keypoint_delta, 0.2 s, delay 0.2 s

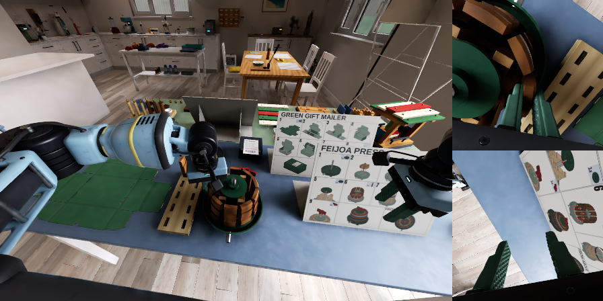R 411 367 188, 1 100 0, 33 0 94, 48. L -55 435 286, 1 100 -1, -99 1 -17, 13. Base. Camera 587, 0 67 74, 100 0 0

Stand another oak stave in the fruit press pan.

L500509500513499503487499498 B500500500
